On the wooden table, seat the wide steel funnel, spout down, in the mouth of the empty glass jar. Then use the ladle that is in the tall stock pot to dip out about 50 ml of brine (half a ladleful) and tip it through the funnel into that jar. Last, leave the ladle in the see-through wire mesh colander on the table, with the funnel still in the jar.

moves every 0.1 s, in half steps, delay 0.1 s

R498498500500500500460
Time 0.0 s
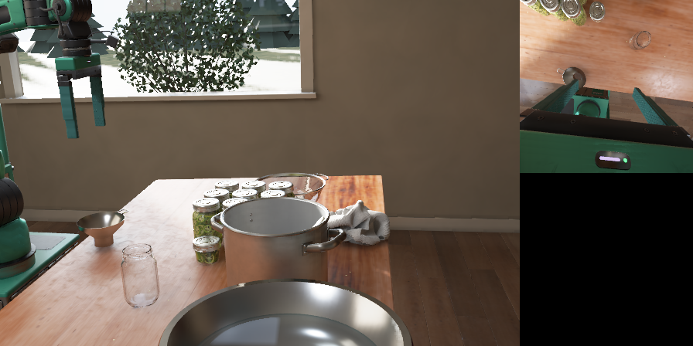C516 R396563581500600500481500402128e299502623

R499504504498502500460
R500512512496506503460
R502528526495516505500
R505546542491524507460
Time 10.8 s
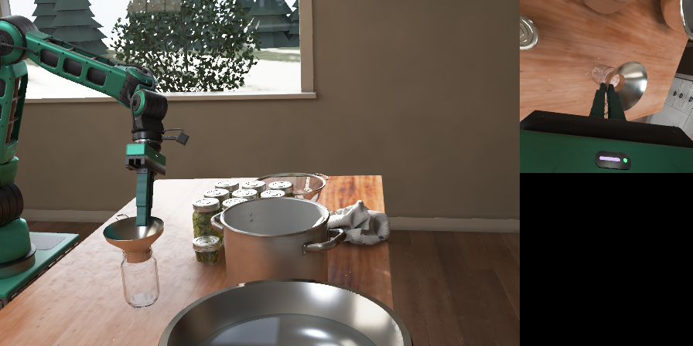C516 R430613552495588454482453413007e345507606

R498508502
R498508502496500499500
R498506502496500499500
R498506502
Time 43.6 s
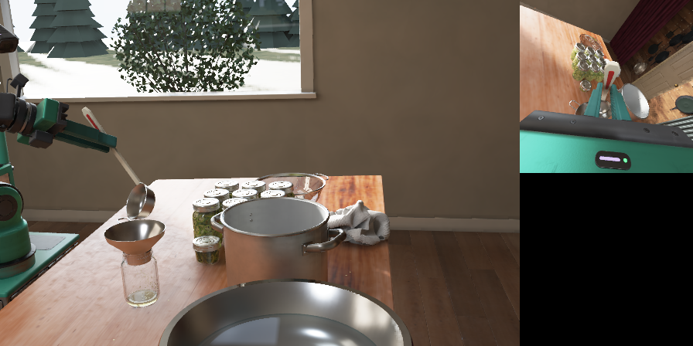C516 R420563549572547552569457443019e269535549

R592464495507530519500e604460504
R598466491508534515500e604466506
R597468489508534515500e609466509
R597470487506536515500e616468514
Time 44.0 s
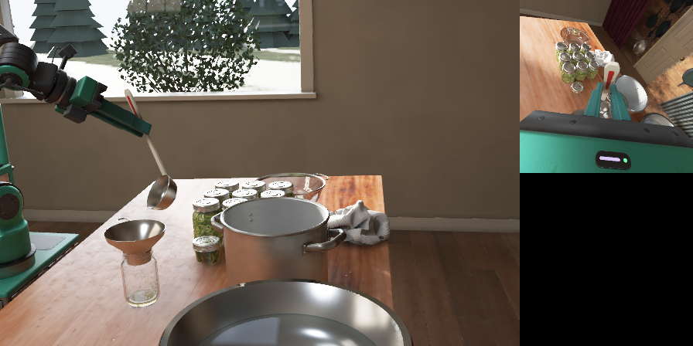C516 R443556548573556538560472425019e290523554

R598474482507536517500
R594478481506536515500
R598482480508536515500
R588486480506534513500e631498510
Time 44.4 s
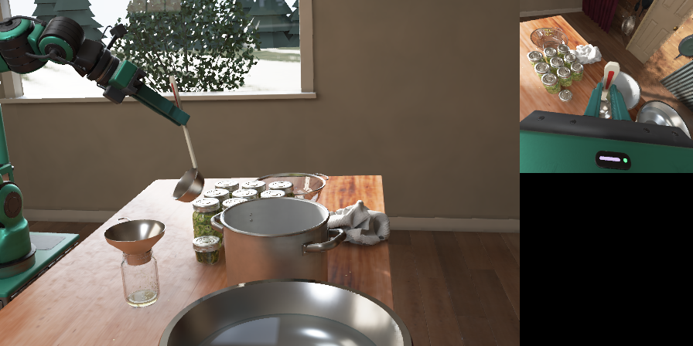C516 R463551544573564524543484411019e311518559

R584492479506532513500e633506507
R573494478506530511500
R570498479506528511500
R564502480504526512500
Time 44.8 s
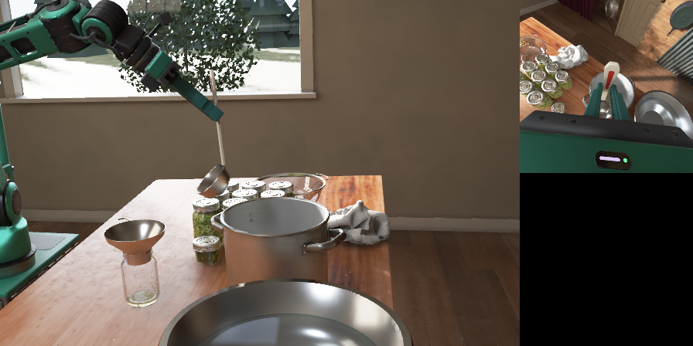C516 R480550540570571512525492403019e332518562

R562504480504524512500
R555504479504522510500
R555504479504522510500
R557514479504524512500
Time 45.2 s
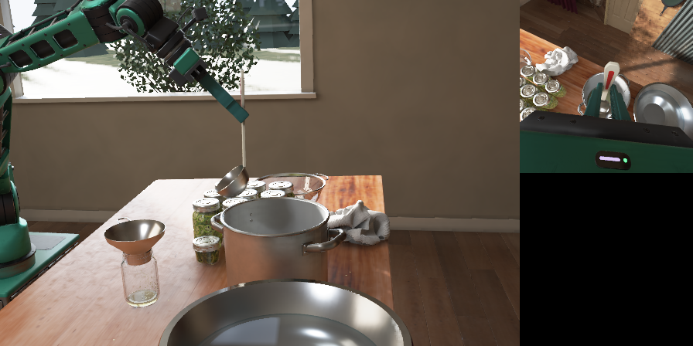C516 R492551537566575505511497401019e347520567

R559528478506524511500
R548556484503520508500
R523582492
R501600494
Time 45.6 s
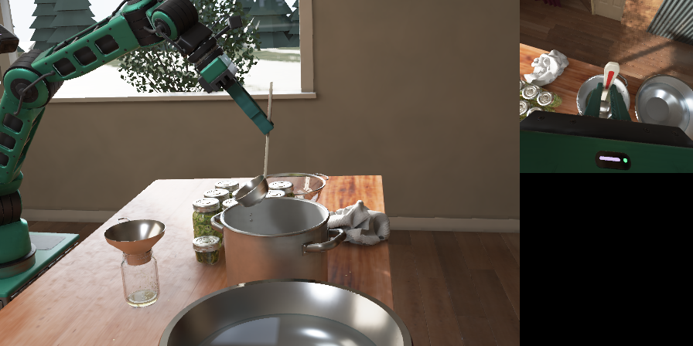C516 R504558533561580498497500400019e368527573

R493612493500502498500
R491614497502500498500e495530444
R492612499e503538445
R491606497502498498500
